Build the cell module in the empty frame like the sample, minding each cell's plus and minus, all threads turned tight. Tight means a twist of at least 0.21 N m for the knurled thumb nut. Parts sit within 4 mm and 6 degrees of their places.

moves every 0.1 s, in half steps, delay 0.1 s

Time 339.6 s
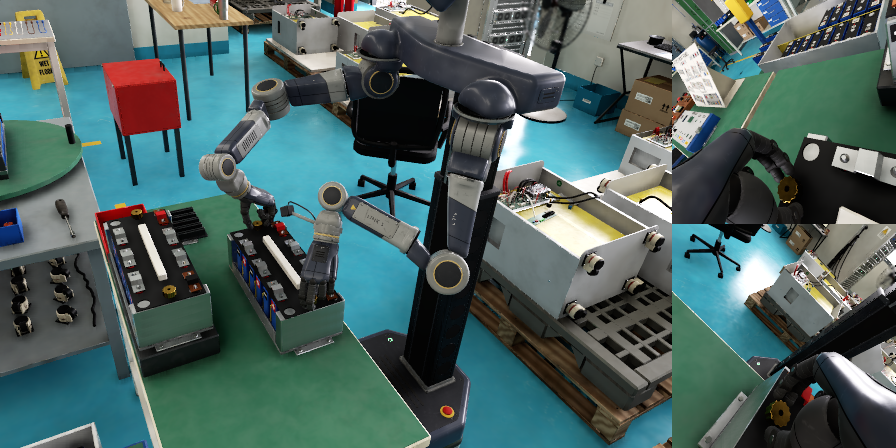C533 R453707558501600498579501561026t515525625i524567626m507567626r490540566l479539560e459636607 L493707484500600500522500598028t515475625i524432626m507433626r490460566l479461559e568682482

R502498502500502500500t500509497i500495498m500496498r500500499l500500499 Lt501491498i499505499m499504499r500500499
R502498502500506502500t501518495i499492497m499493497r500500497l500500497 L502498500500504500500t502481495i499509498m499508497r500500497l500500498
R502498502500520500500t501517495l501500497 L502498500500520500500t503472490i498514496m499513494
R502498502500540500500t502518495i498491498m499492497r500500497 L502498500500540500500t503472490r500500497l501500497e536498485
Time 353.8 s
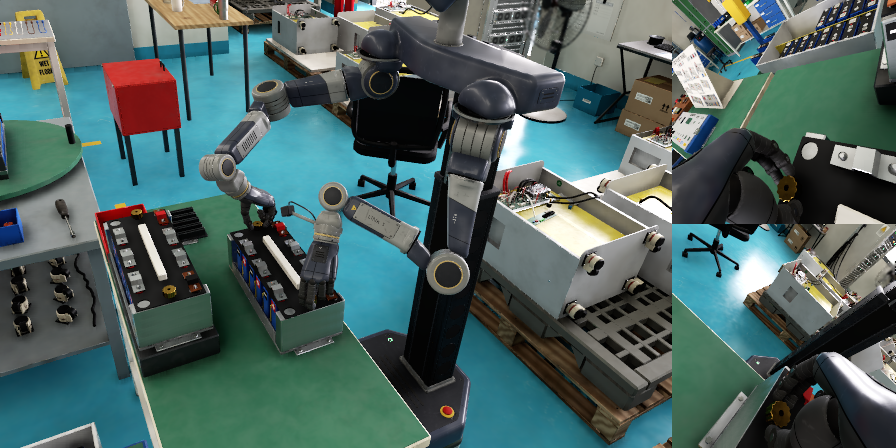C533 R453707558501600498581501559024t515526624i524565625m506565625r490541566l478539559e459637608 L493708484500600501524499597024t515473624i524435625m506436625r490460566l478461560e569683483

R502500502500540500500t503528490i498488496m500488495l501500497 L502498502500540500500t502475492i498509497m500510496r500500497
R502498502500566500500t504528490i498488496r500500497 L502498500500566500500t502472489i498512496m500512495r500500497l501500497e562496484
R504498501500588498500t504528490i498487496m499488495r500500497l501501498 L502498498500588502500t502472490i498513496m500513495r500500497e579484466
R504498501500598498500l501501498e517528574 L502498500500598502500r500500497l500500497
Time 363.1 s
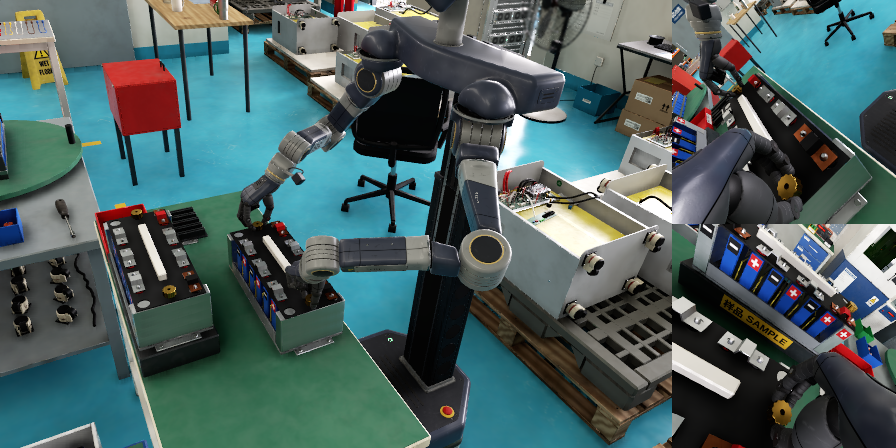C533 R453708558501600498409500459019t510529624i525563625m506564624r490543556l478542551e499676644 L493708483499600500530500405020t517470624i523434625m506437625r490457556l478459551e573649449

Rt511517495m500493497
R502498502500502500500t511516495 Lt497479492i499511496
Rt511517495m499492497e492496500 Lt497480493i499510497m500509497
Rt507518495
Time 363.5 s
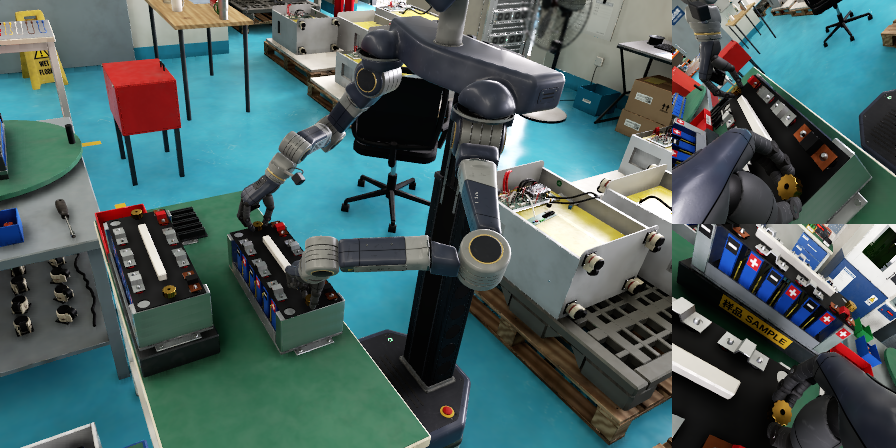C533 R453708558501600498409500459020t516529624i523563625m506564624r490543556l478542551e498676644 L493708483499600500530500405020t516470624i524434625m506437625r490457556l478459551e573649449

hold
R502498502500500500500t503510498i499495499m500495499 Lt498489497i499505499m500505498
Rt500501500i500499500m501500500 Lt500499500i500501500m500501500
R502498502500500500500t500498500i500501500m501501500 Lt500501500i500499500m500499500
R502500502500498500500t500497500i500503500m500503500 L504500501500498500500t500502500i500497500m500498500
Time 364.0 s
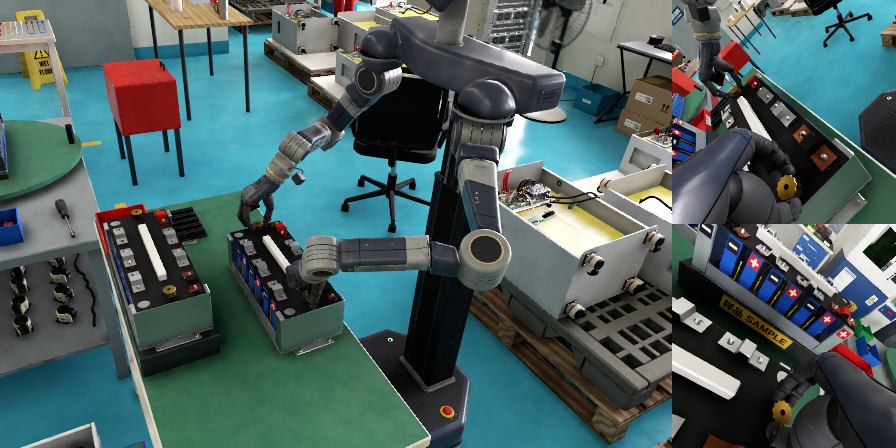C533 R453708557501600498409500459022t515528624i524564625m506566625r490543556l478542551e498675644 L493708484499600500530500404023t516472624i524434625m506435626r490457556l478459551e573649449

R502500502500490500500t500497500i500504500m500503500 L504500501t500503500i500496500m500496500
R502500502500472500500t500497500m500503500 L502500502498500500500t500503500i500496500
R502500502500448502500 Li500499500m500497500
R502500502498424502500t500498500i500502500r500500503l501498502 Lt500503500m500497500r500502504l500500502
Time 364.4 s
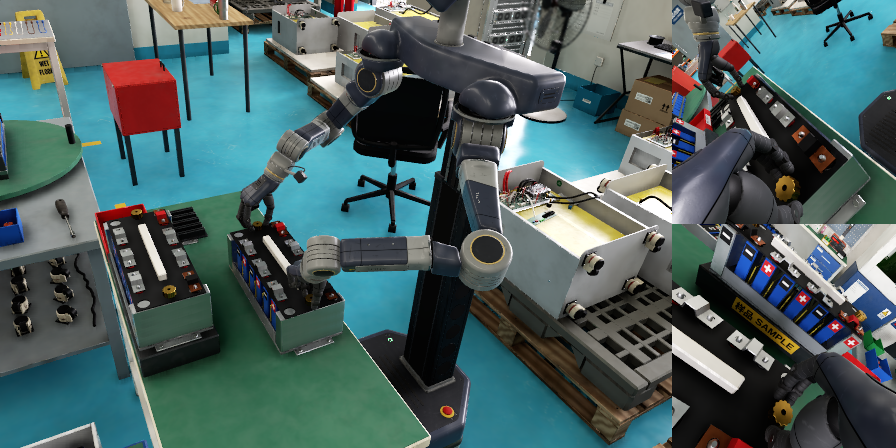C533 R453708557501600499421500439029t515524624i524568625m506569625r490543556l478542551e496671649 L493708484499600499530500405030t515475624i524430625m506431626r490457556l478459551e574649449

R500498502498418500500i500502500m500501500r500499504l501497503 Lt500502500i499500500r500501503l500501503
R500498502498432500500i500502500m500501500r500498507l500498505 Li500499500r500502507l501502506
R500498500498454500500r500499504 Lr500500504
Rm500501500r500500504l500500502e483476505 Lr500500504l500500503
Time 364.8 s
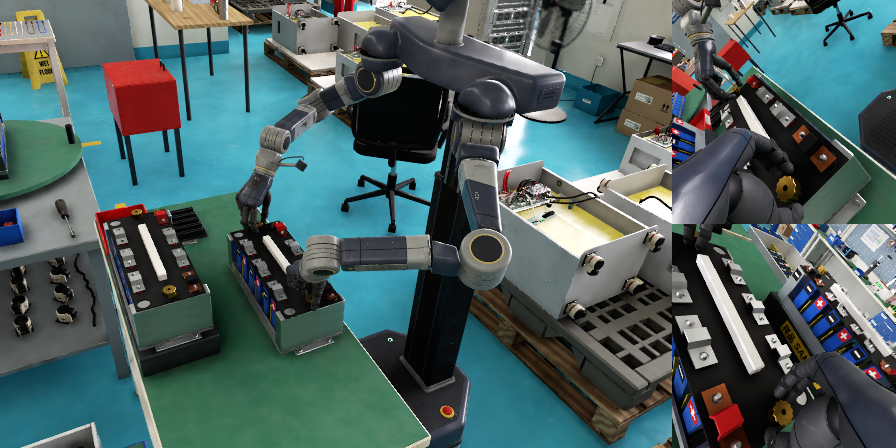C533 R453708558501600499460499408032t515523624i524570625m506570625r490541562l478539556e487657656 L493708484499600499530499405033t515477624i524430625m506429626r490459562l479461556e574649449

Rr500500502l501500502 L504498499r500500502l500500502
R504498501500500500500r500500502 Lr500500502l500500502
Rr500500502l500500502
Rt500507500i500493500m500493500r500499502l500500502 L500498502t500492500i500507500m500508500r500501502l500501502
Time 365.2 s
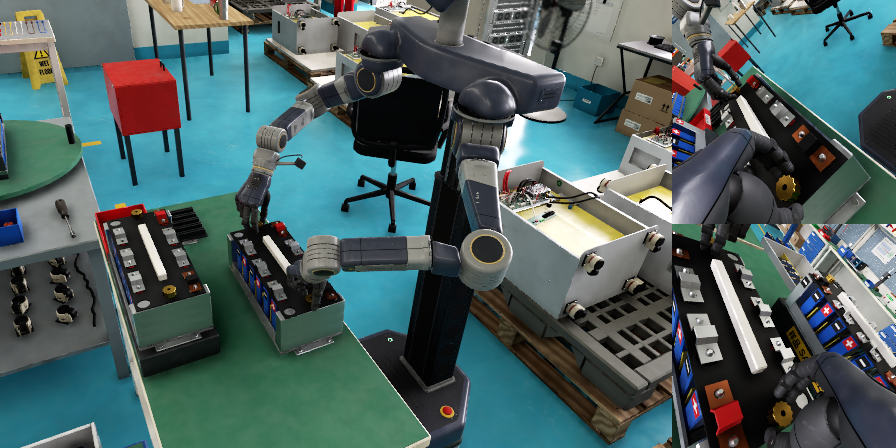C533 R453708557501600499461499408032t515523624i524570625m506571625r490541564l479539558e487655657 L493708484499600499530500405033t515477624i524429625m506429626r490459564l478461559e574649449

Rt500502500i500498500m500499500 L498498502t500489500i500511500m500511500
R500498502t501511498i499495499m500495499r500500499l501500500 L498498502t500495500i500506501m500505500
R502498502500502500500t500499500i500495500m500495500r500500501l500500501 L500500502500502500500t500493498i499501499m500502498r500500499l501500499
Ri500496500m500496500 Lt501481493i498505497m500507495r500500497l501499497
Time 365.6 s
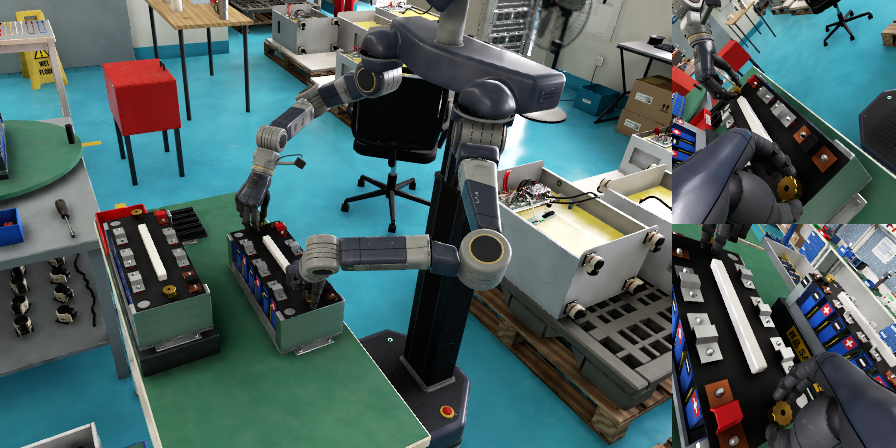C533 R453708558501600499461499408023t516528624i523566625m506567625r490540565l479539559e487655657 L493708484499600499530500405023t515473625i524435626m506436626r490460566l478461560e573649449

R502498500500502500500t500503500i500501500m500499500r500500501 L500500502500502500500t503471488i498511495m500512494
Rt501515496i499496498m500495497r500500498l500500498 Li498512496r500500497l501500497
Rt502526491i498490496m500490495r500500497l501500497 L501496504500502500500t503473490i498513496m499513495r500500497l501500498
R502500502498510500500t503528489i498488496m499488494r500500497 L501496504500510500500l501500498
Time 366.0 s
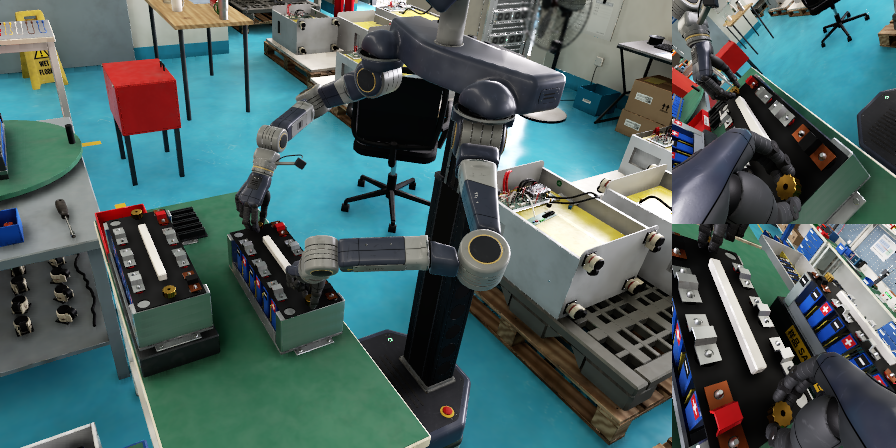C533 R453708558501600499460499408020t516529624i523564624m506565625r490540565l478539558e487656657 L493708484500600499528499404020t516470624i524435625m506436625r490460562l479461556e573649449

R500500500500528500500t502528489i498488496m499486494r500500497l501501497 L501498504500528500500r500500497l500500498e467488498
R500500500502552500500t502527490r500500497 L501498504500552500500t502472489l500500498
R498498500502578500500t504527490r500500497l501501498 L501498504500578500500
R496498503500588500500t507527490i499490497r500500497l500500498 L503498505500586498500t498472489i499513496m500510496r500499497l500499498e409474516
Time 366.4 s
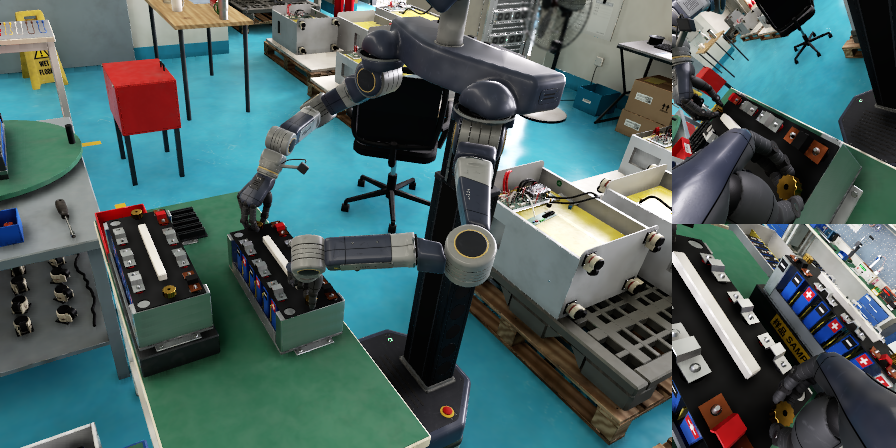C533 R454708557501600499429500430018t510530623i523562624m506566625r490540561l479540555e493667652 L493708484499600499491499400019t521470624i523435625m505438624r490460559l479461554e561646450

R496498503500576502500 L505498505500574498500
R499498504500552502500t512527490r500500497l500500498 L505498503500552498500t493473489l500499498
R499498504500526502500 L505498503500526500500
R499498504502508500500 L507498503500510500500t490473489i499515495r499499499l500499499
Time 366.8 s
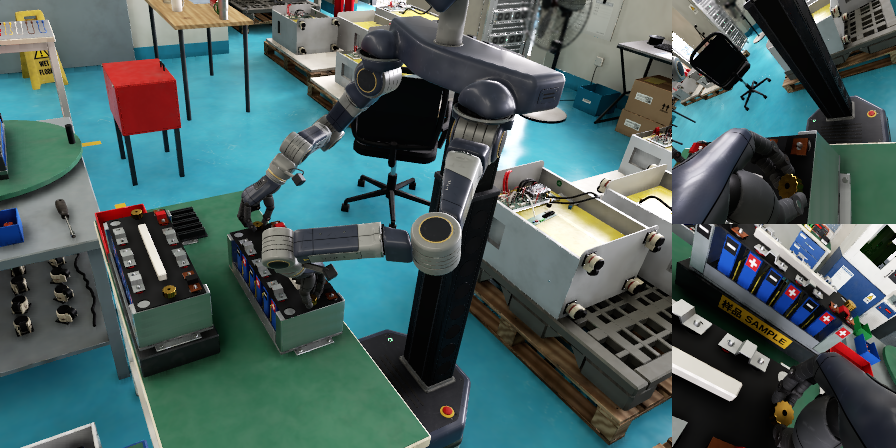C533 R453708557500600498407500463018t508530623i524561624m506565625r491540558l479540553e498676643 L492708484499600500454499411018t524469624i523434625m505440624r490459557l479460552e551643453

Rt515528490r499501499l500501499
Lt488473489l500499499
Rt510517495i498495498m500491497r500501499 Lt493484495i498509498m501504498
Rt501503500i500499500m500498500r501499500l500499500 Lt499497500i499501500m500501500l500501500
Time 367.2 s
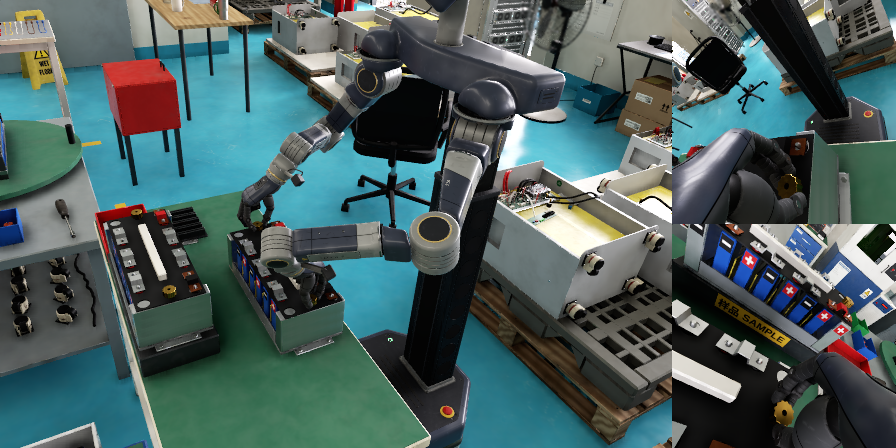C533 R454708557501600498407500463018t509530623i524561624m506566625r490541557l479541552e498676642 L493708484499600500453499412018t523469624i525435625m504439624r490458556l478458551e551643453

R499498504500498502500t499499500i500501500m500501500 L505498503500500498500t501501500i499498500m500499500
Rt499498500i500502500m500502500 Lt500502500i499497500m500498500r501500500
Rt500497499i500503499m500504499 L504498501498498500500t499503500i500496500m500496500
Rt501494500i500505500m500505500r500500502l501500502 Lt498505500i500495500m500493500r500501502l501500501
R502500502500490500500t504495500i499506500m500503500r499500503l501499503 L502500500500492500500t494505500i500498500m501493500l501500503
